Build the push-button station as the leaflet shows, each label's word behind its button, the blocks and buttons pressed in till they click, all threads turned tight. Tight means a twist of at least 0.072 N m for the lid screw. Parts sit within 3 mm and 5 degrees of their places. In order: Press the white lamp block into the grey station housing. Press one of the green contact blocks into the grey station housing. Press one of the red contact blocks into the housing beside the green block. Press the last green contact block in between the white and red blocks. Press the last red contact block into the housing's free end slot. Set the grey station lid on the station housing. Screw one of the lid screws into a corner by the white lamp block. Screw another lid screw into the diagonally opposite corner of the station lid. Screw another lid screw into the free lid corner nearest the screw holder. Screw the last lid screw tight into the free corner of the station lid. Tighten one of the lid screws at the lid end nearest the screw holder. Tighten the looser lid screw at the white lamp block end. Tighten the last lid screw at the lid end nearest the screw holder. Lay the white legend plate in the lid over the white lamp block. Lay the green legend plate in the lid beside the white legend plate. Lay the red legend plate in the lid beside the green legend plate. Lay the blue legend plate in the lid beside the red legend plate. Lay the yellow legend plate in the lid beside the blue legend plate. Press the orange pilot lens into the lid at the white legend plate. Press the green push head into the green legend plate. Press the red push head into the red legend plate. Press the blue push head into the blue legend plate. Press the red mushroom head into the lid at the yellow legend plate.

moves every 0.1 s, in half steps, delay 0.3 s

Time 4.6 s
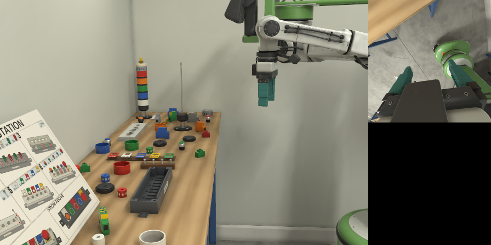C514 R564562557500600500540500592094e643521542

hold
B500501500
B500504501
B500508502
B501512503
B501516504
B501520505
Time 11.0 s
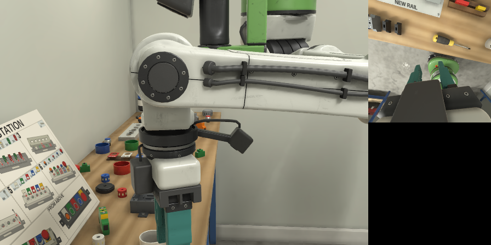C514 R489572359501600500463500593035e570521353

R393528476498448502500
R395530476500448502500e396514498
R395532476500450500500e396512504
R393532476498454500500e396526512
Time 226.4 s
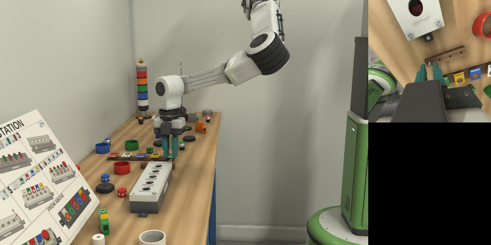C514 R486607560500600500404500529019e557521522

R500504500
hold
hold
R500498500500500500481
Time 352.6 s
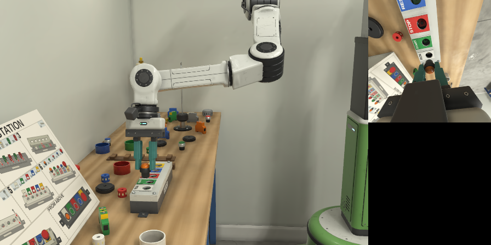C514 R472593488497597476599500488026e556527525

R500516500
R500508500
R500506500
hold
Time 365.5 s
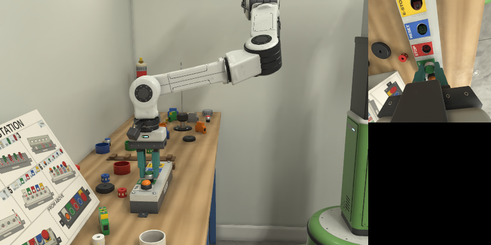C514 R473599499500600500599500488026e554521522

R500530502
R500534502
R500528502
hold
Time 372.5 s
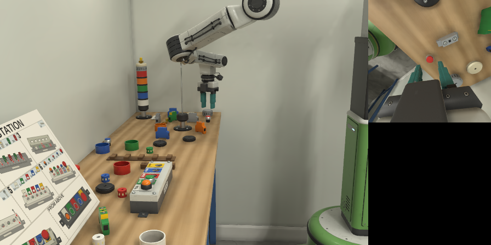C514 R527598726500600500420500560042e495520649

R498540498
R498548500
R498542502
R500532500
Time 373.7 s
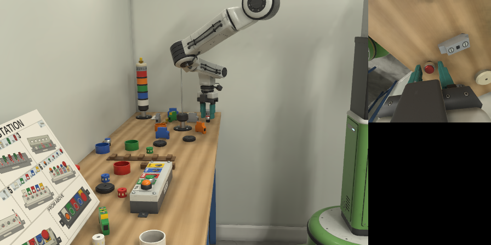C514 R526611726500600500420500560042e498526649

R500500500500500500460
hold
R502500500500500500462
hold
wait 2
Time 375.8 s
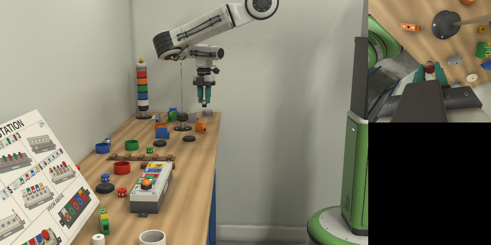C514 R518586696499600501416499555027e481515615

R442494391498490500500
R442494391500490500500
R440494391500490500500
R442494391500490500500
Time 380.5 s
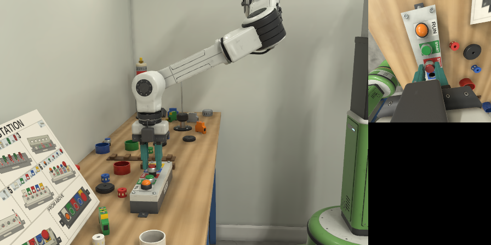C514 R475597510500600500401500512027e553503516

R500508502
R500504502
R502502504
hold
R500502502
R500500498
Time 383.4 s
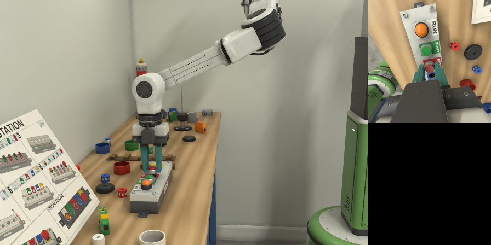C514 R475599510500600500401500512027e552504516

R500504502
R500502502
R500502504
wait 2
R498502500
hold
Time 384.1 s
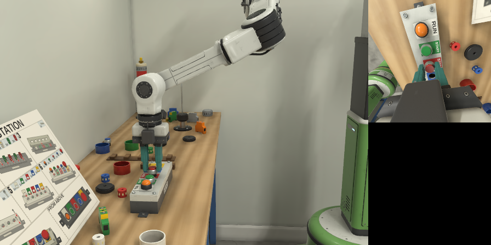C514 R475599510500600500401500512027e553504516

R498502498
R498502496
R498502494
R500502494
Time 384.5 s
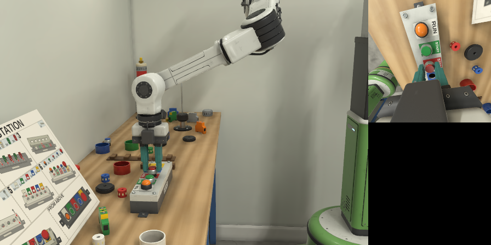C514 R475599510500600500401500512027e552504517

R502502496
hold
R502502498
R502502500
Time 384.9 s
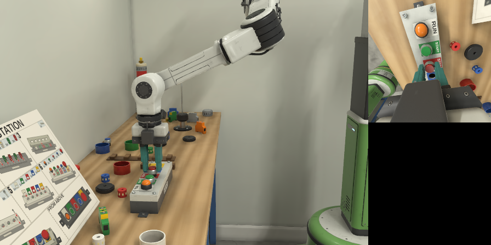C514 R475599510500600501401500512027e552504517

R502502502
R502502504
R502502504
hold
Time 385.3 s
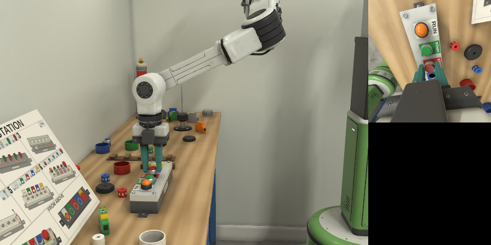C514 R475599510500600500401500512027e553504516

R502502502
R500504500
hold
R500504500
hold
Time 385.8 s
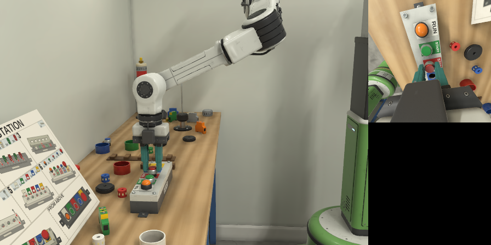C514 R475599510500600500401500512027e553504516

hold
R500500500
R500494500
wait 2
R500502500
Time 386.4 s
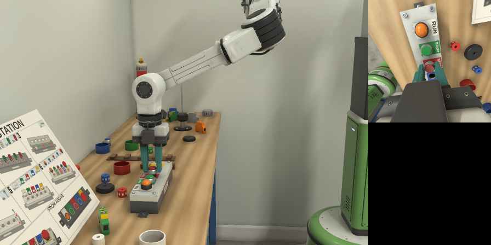C514 R475598510500600500401500512027e553503516

R500506500
R500508500
hold
R500506500
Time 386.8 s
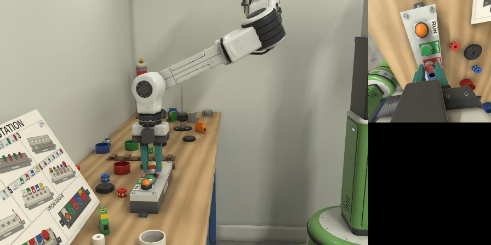C514 R475598510500600500401500512027e552503516

hold
hold
R500504502
R500502502
R500502504
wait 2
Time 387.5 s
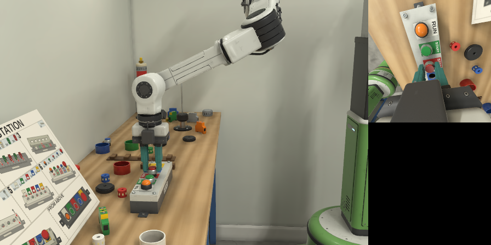C514 R475599510500600500401500512027e552503516

R498502502
R498502500
R498502498
R498502496
R498502494
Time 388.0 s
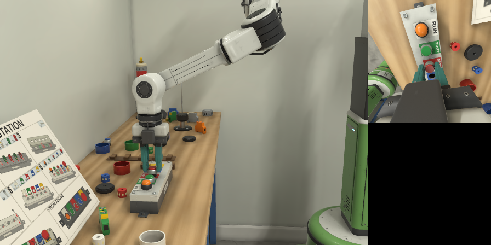C514 R475599510500600500401500512027e552503516

R500502494
R502502496
hold
R502502498
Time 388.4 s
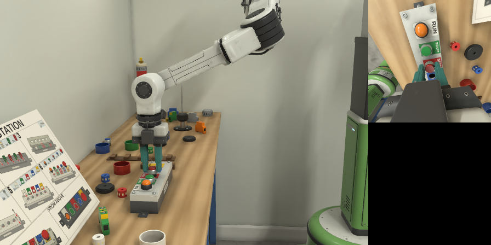C514 R475599510501600501401501512027e552503517

R502502500
R502502502
R502502504
R502502504
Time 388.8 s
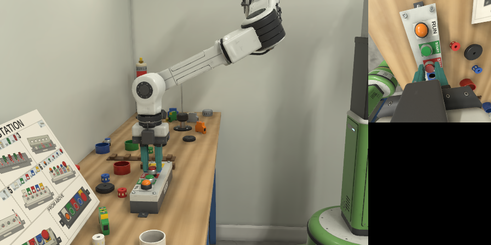C514 R475599510500600501401500512027e553503516

hold
R502502502
R500504500
hold
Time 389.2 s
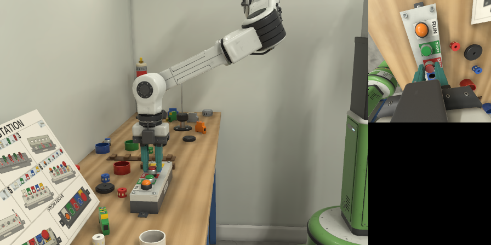C514 R475599510499600499401500512027e553503516

R500504500
hold
hold
R500502502
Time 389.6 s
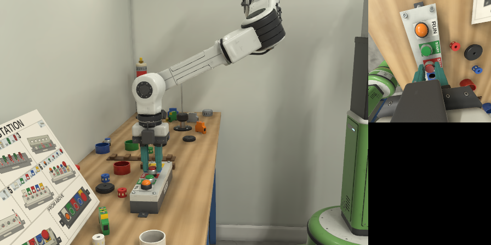C514 R475599510500600500401500512027e552503516

hold
R500508502
R500516502
R500522502
R500524502
R500532502
R500538502
R500532502
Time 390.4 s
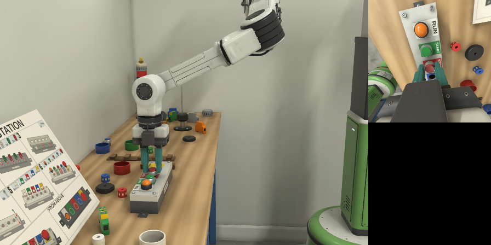C514 R475600510500600500401500512027e552504517

hold
hold
R500518502
R500508502e506510502
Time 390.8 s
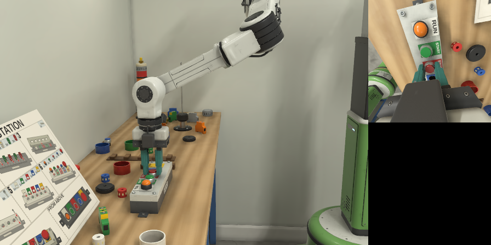C514 R475601510500600500401500512027e551505517

R500500500
R500496500
R500494500
hold
hold
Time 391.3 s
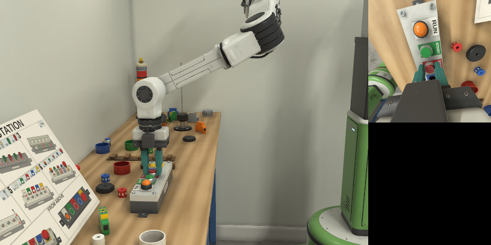C514 R475601510500600500401500512027e552506517

R500494500500500500511
hold
hold
hold
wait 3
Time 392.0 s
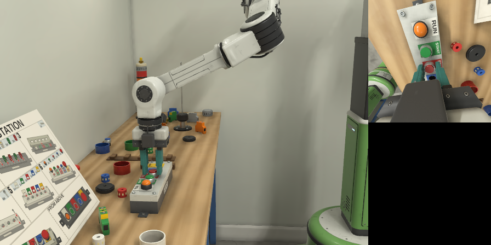C514 R475601510500600500401500512038e552505517

hold
R500482500500500500504
R498462504
R491454524498506502500
R481460550498516500500
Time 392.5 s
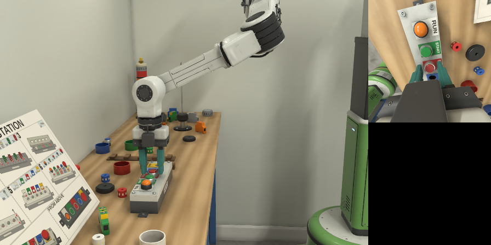C514 R475598510500600500401500512038e552504517

R472468575496524500500
R464478593494530502500
R460486601492534502500e458500509
R458490603492538502500
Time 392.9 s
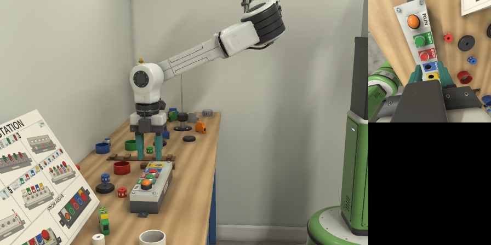C514 R471591520499600498403500522042e550499516

R458494603492542504500
R458496601492546506500
R458496603492548506500
R458498603492548506500
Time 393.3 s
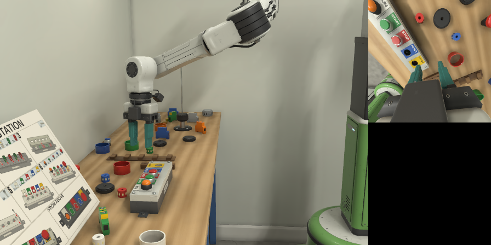C514 R461588545495600492415500553042e540498518

R456498603492548508500e437510531
R456500603494548510500
R456500603494548510500
R456502603494548510500
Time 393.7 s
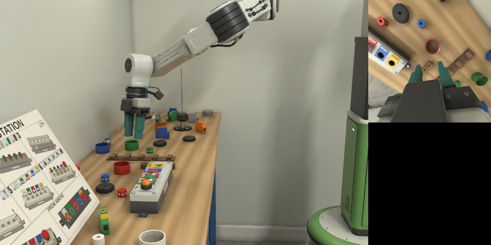C514 R452588567486598489440500580042e526499524

R456502603496548510500
R456504605498546510500
R456504605498542508500e443518553
R456508605498540508500e445520557
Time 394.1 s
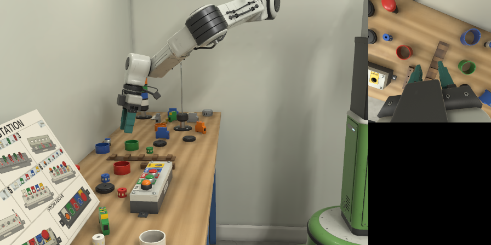C514 R443588587476597492468500595042e512500533

R454510605500536510500e445514561
R454512601500532508500e447512565
R458516591500524506500
R464520581502516504500
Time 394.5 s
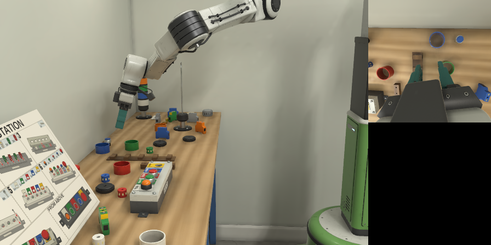C514 R434590610469595499498500600042e499503546

R469524563502508502500
R475526545
R481524524
R488520510500500502500
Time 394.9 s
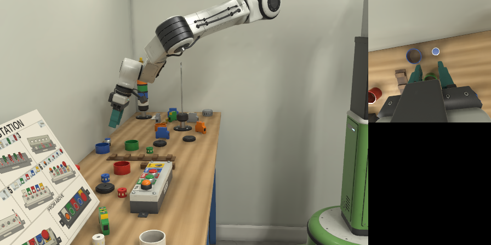C514 R426595628467594504511500599042e491507560

R496512504
hold
hold
hold
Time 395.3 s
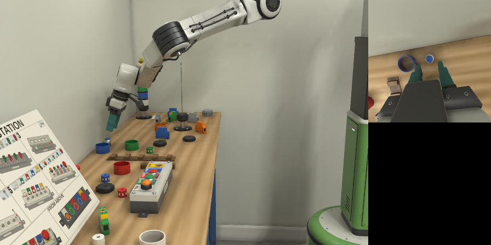C514 R423599631466594504511500599042e489510565

hold
R492518500
R486536500
R484542502
R486538502
R490528500
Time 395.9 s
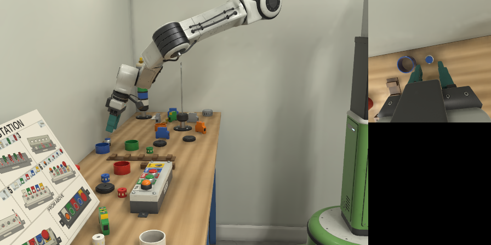C514 R421603631466594504511500599042e489512567

R494520502
R496512500
R498506500
R498502500
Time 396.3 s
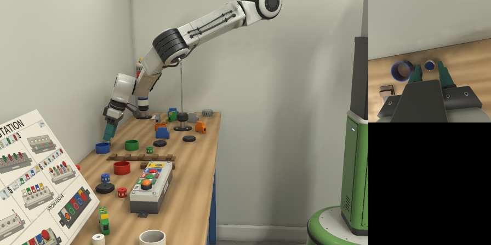C514 R419609632466594504511500599042e488516571

hold
hold
R500498500500500500460
R500498500500500500460
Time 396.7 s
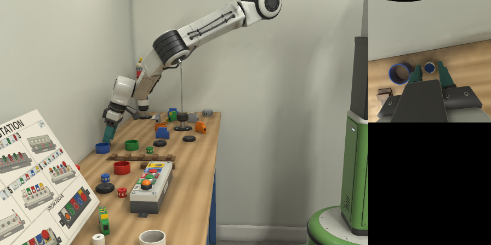C514 R418611632466594504511500599042e488516572

R500500500500500500460
hold
hold
R502498500500500500468
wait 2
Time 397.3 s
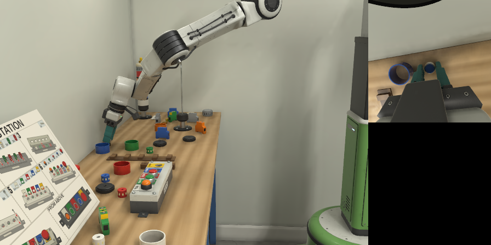C514 R418611632466594504511500599028e488516572

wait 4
R500480500
R500460500
R500438498
R504426494500496500500e497460472
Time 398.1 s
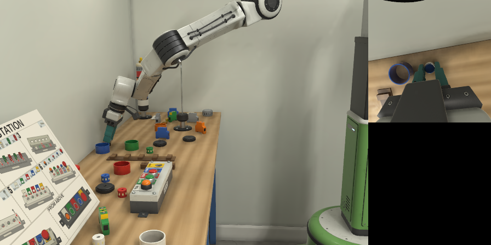C514 R419610632466594504511500599027e488516571

R515422470500486498500e507458456
R529428441500476498500e523464437
R540442419500468500500
R548460407500462500500
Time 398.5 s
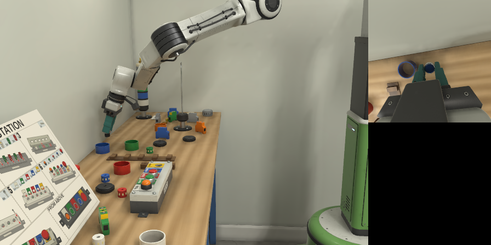C514 R419597631466594503509500600027e488507564

R552474399498458500500
R552484397498454500500
R552488399500452500500
R554492399500450498500
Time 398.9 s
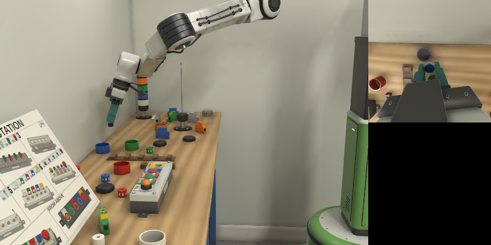C514 R428585612466594495483499599027e498502548

R554494399500448498500e563506447
R554496399500448500500e565512453
R554496399500448500500e565510457
R554498399500448498500e565508461
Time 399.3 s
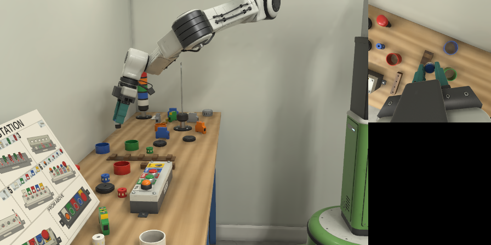C514 R439583590470594483449500586027e510503535

R556500399498450498500
R556500401498452500500
R556502401500454500500
R556504399500456500500
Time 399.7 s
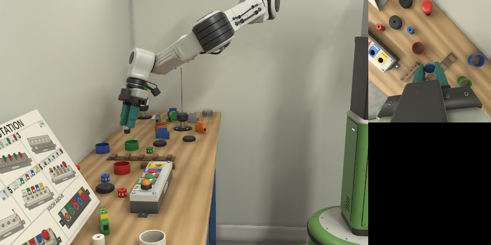C514 R451582568480594473420500560027e525505526

R554504401500462500500
R554506403500466500500e568502481
R550510411500474500500e562504485
R542514421500482500500e552502489
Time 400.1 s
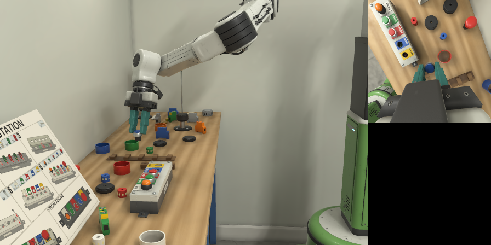C514 R463583546489594468405499530027e540504520

R535514435498490498500e540502493
R527516451e532500495
R517518468
R508518482
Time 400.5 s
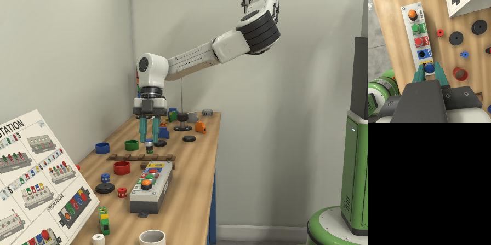C514 R473585527496594467401500512027e552504517

R504512494
hold
hold
hold
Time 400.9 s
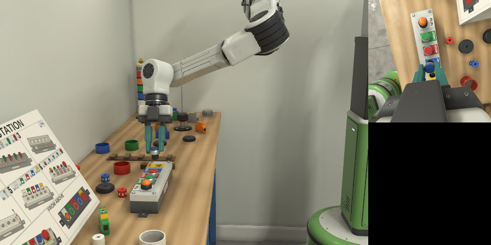C514 R476589521496594466401500512027e555505517

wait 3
R500514500
R500528500500500502500
R500532502
R500530502
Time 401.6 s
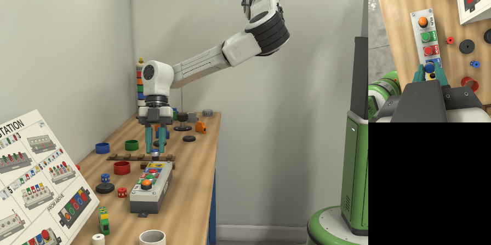C514 R476590521496594466401500512027e555506517

R500522500
R500514500
R500510500
R500506502
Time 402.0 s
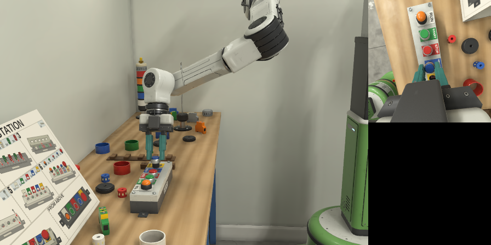C514 R476597521496594466401500512027e554509518

hold
hold
R500510500
R500518500
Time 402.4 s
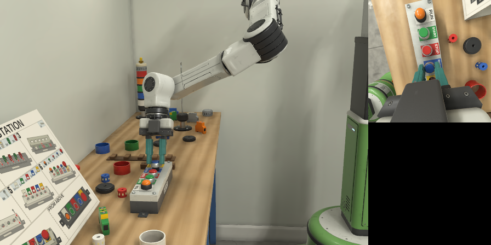C514 R476598521495594466401499512027e554510518

R500522500
R500526500
R500530500
R500536502
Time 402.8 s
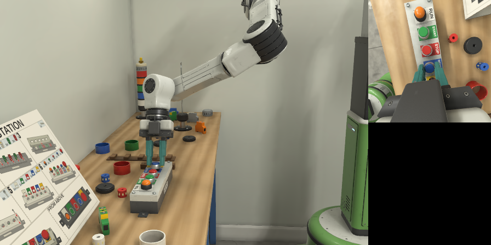C514 R476600521495594465401500512027e554511519

R502536502
hold
hold
R502516504
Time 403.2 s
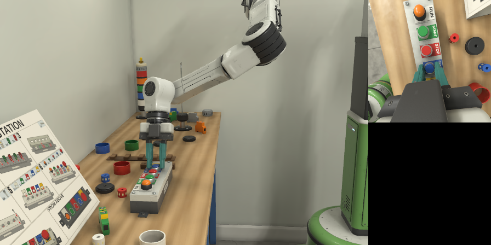C514 R476602521495593464401499512027e553512519

R502508504
R502502504e508504500
R502496504e506504500
hold
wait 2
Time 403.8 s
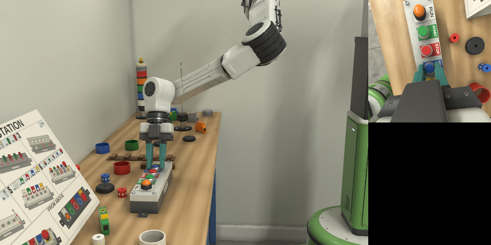C514 R476602521495594465401499512027e554513519

R500496504502500500511
hold
hold
hold
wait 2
